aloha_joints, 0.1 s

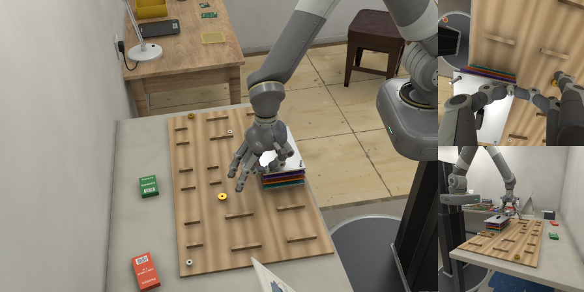R joints -9 27 6 121 -14 38 -12, 500 109 90, -1 0 -100, 94 34 0, 11, tips 0 -19 157, 30 95 176, 0 15 159, -30 95 176. Torso joints 813. Base. Camera 560 1025 966, 6 -76 -65, -100 -2 -7
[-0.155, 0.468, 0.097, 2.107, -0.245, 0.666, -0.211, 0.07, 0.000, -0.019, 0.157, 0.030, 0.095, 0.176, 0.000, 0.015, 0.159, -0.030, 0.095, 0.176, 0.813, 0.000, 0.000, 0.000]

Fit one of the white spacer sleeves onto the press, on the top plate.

[-0.155, 0.468, 0.097, 2.107, -0.245, 0.666, -0.211, 0.00, 0.000, -0.018, 0.157, 0.030, 0.094, 0.177, 0.000, 0.013, 0.159, -0.030, 0.096, 0.176, 0.813, 0.000, 0.000, 0.000]
